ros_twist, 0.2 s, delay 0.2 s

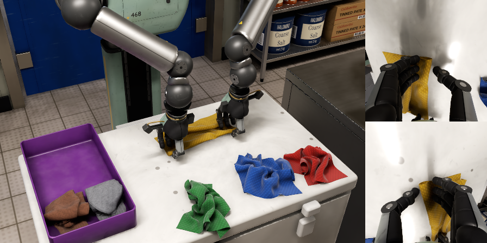R 516 -101 877, -21 0 -98, -98 1 21, 28, tips 0 -24 145, 23 22 146, 0 22 147, -23 22 146. L 505 113 876, -21 2 -98, 98 -1 -21, 28, tips 0 24 145, 23 -22 146, 0 -22 146, -23 -22 147. Base. Camera 1491 -527 1780, -72 34 -60, 43 90 0

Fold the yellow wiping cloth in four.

right_twist: {linear: {x: 0.001, y: 0.003, z: -0.007}, angular: {x: 0.00, y: 0.00, z: 0.00}}
right_gripper: {position: 0.028}
right_thumb: {thumb_x: 0.000, thumb_y: 0.000, thumb_z: 0.000}
right_index: {index_x: 0.000, index_y: 0.000, index_z: 0.000}
right_middle: {middle_x: 0.000, middle_y: 0.000, middle_z: 0.000}
right_ring: {ring_x: 0.000, ring_y: 0.000, ring_z: 0.000}
left_twist: {linear: {x: -0.004, y: 0.001, z: -0.007}, angular: {x: 0.00, y: 0.00, z: 0.00}}
left_gripper: {position: 0.028}
left_thumb: {thumb_x: 0.000, thumb_y: 0.000, thumb_z: 0.000}
left_index: {index_x: 0.000, index_y: 0.000, index_z: 0.000}
left_middle: {middle_x: 0.000, middle_y: 0.000, middle_z: 0.000}
left_ring: {ring_x: 0.000, ring_y: 0.000, ring_z: 0.000}
cmd_vel: {linear: {x: 0.000, y: 0.000}, angular: {z: 0.00}}
